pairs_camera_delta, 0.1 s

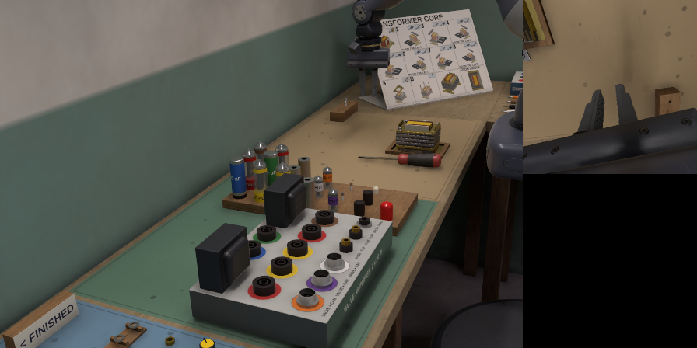R 304 -234 1653, 6 93 36, -94 -6 33, 19. Base. Camera 1329, -7 -93 -37

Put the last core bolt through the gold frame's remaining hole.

position x=-14 y=-24 z=+55 rotation rx=+0.3 ry=-1.9 rz=-0.7 grip=+1 | base forward=+0 left=+0 turn_left=+0.0
